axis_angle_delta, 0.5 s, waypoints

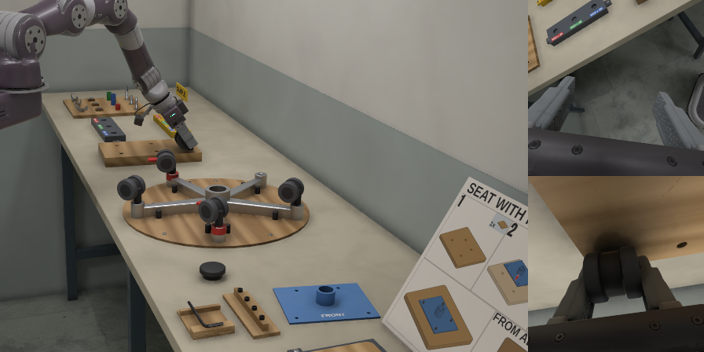R 635 -310 916, 37 -41 -83, 75 66 0, 51. L 437 247 1070, 46 -50 -73, -88 -22 -41, 94. Base. Camera -1292 -1335 1549, 88 36 -32, 39 -92 4

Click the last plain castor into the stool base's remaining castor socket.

right position: -2.2 -4.6 5.9; rotation: 0.12 0.10 -0.99 3.0; gripper: 4.1
left position: 0.0 0.0 0.0; rotation: -0.66 -0.75 0.02 0.1
base: 0.0 0.0 0.0
